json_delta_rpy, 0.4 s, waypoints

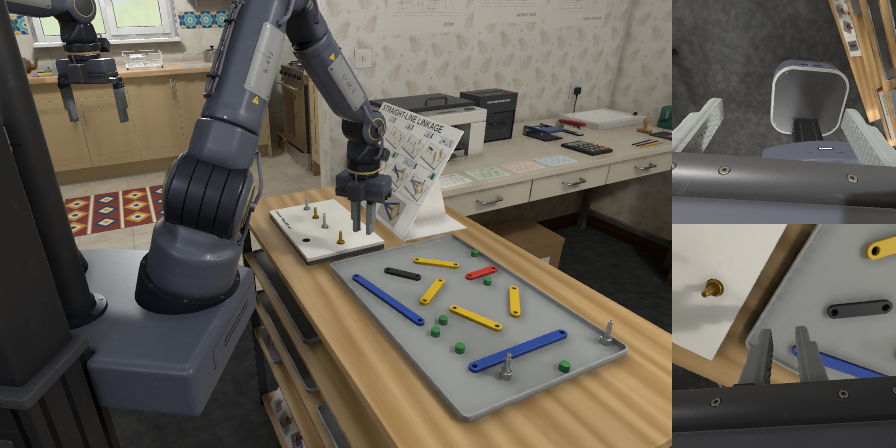R 368 -404 98, 0 0 -100, -34 -94 0, 21. L 402 192 327, 0 0 -100, 0 -100 0, 110. Base. Camera -544 -484 536, 89 14 -42, 14 -99 -2

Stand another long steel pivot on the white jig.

{"right": {"position": {"x": -116.6, "y": -88.8, "z": -0.2}, "rotation": {"roll": -0.2, "pitch": 0.2, "yaw": -0.1}}, "left": {"position": {"x": -0.2, "y": -0.3, "z": 0.0}, "rotation": {"roll": 0.0, "pitch": -0.1, "yaw": 0.0}}}
